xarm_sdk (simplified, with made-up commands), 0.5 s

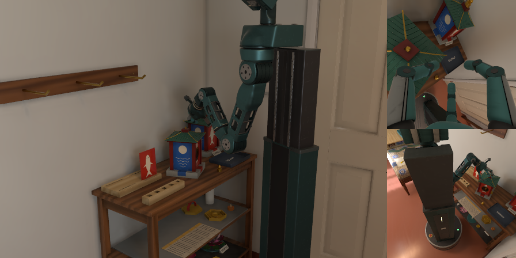R 45 -466 293, -57 -53 -63, -80 54 26, 57, tips 0 -37 152, 33 19 152, -32 18 152. Base. Camera 1048 1234 782, -47 -84 -26, -87 49 -1
arm.set_servo_cartesian([45.3, -466.0, 292.9, 157.3, -47.0, -106.9])
arm.set_gripper_position(331)
arm.move_thumb(0.0, -36.8, 152.1)
arm.move_index(32.6, 18.8, 152.3)
arm.move_middle(-31.8, 18.3, 152.1)
base.move(0.0, 0.0, 0.0)

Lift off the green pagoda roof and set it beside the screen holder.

arm.set_servo_cartesian([115.5, -528.6, 294.1, 148.2, -43.3, -91.4])
arm.set_gripper_position(330)
arm.move_thumb(0.0, -36.9, 152.1)
arm.move_index(32.7, 18.3, 152.2)
arm.move_middle(-31.8, 17.9, 152.0)
base.move(0.1, 0.0, 0.0)
